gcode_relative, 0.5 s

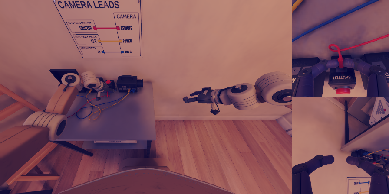R 450 -233 155, 61 35 -71, -50 86 0, 24, tips 0 -21 130, 0 20 131. L 594 276 33, 47 -2 -88, 5 100 0, 6, tips 0 12 130, 0 -10 130. Base. Head 0 50. Camera 104 -1 563, 64 0 -77, 0 -100 0

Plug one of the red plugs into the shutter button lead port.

T1 G91 G1 X0.0 Y0.0 Z0.0 A0.0 B0.0 C0.0 S24.7
T2 G91 G1 X1.5 Y0.0 Z-0.1 A0.0 B0.0 C0.0 S0.0
T2 M100 (thumb) 0.0 -9.2 -7.1
T2 M100 (index) 0.0 11.9 -11.1
